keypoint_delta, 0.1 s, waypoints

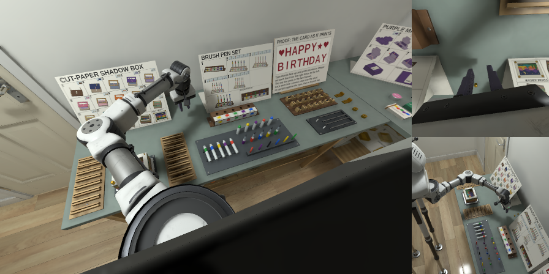R -112 565 579, -4 99 13, -87 3 -50, 30. Base. Camera 638, 0 82 57, 100 0 0

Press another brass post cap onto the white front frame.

R492517558504500500499500511 B500500500
